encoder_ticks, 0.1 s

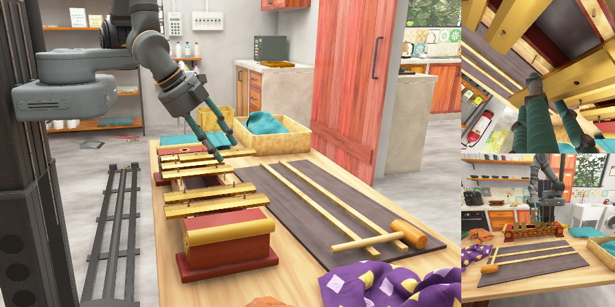R joints -29 101 36 136 78 38 -82, 441 -152 162, 54 8 -84, -83 -7 -55, 54. Torso joints 845. Base. Camera 326 -1002 440, 15 94 -32, 99 -16 0
1721,3193,2453,3599,2930,2481,1116,54,845,0,0,2048

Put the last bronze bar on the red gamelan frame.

1815,3200,2474,3581,2841,2493,1102,42,846,0,0,2048
